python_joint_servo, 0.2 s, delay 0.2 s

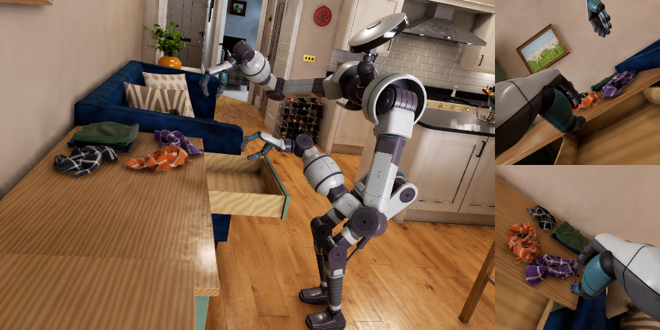R joints 88 53 -43 114 52 -89 44, 755 -266 1103, 6 1 -100, 100 1 6, 32, tips 22 32 153, 30 84 154, 6 84 154. L joints 34 24 -50 134 -44 -65 56, 586 -14 905, 72 -7 -69, -69 6 -72, 33, tips 21 -31 154, 30 -84 154, 5 -84 154. Torso joints 441. Base. Camera 911 1529 1436, -20 -91 -35, -98 15 15
right.servo_j([1.539, 0.925, -0.756, 1.983, 0.915, -1.549, 0.769])
right.gripper.move(0.032)
right.move_thumb(0.022, 0.032, 0.153)
right.move_index(0.030, 0.084, 0.154)
right.move_middle(0.006, 0.084, 0.154)
left.servo_j([0.585, 0.421, -0.866, 2.338, -0.765, -1.129, 0.971])
left.gripper.move(0.033)
left.move_thumb(0.021, -0.031, 0.154)
left.move_index(0.030, -0.084, 0.154)
left.move_middle(0.005, -0.084, 0.154)
torso.move(0.441)
base.move(0.000, 0.000, 0.000)

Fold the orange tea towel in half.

right.servo_j([1.503, 0.886, -0.796, 1.973, 0.859, -1.527, 0.798])
right.move_index(0.030, 0.083, 0.154)
left.servo_j([0.812, 0.475, -0.731, 2.272, -0.231, -1.245, 0.820])
left.gripper.move(0.032)
left.move_thumb(0.021, -0.031, 0.153)
left.move_index(0.030, -0.085, 0.154)
left.move_middle(0.005, -0.085, 0.154)
